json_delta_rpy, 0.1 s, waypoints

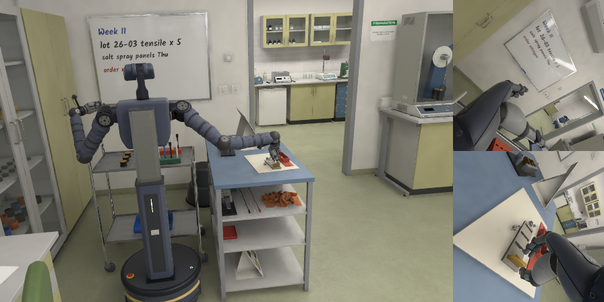R 17 -797 917, 2 -34 -94, 100 5 0, 28, tips 16 25 124, 24 68 126, 7 67 125, -10 40 66, -21 39 60. L 508 327 1280, 36 -93 8, -93 -35 4, 96, tips 15 12 123, 21 -106 124, 4 -106 125, -13 -107 122, -28 -104 102. Base. Camera -1978 -177 1661, 94 -14 -31, -16 -99 -4

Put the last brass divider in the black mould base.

{"right": {"position": {"x": 0.0, "y": 0.0, "z": -10.0}, "grip": 0.21, "thumb": {"thumb_x": -1.0, "thumb_y": 3.0, "thumb_z": 1.0}, "index": {"index_x": 0.0, "index_y": -4.9, "index_z": 0.0}, "middle": {"middle_x": 0.0, "middle_y": -3.9, "middle_z": 1.0}, "ring": {"ring_x": 0.0, "ring_y": -0.1, "ring_z": 0.0}, "little": {"little_x": 0.2, "little_y": 0.0, "little_z": 0.1}}, "left": {"position": {"x": 1.1, "y": -0.2, "z": -1.1}}, "base": {"forward": 0.1, "left": -0.1, "turn_left": 0.0}}
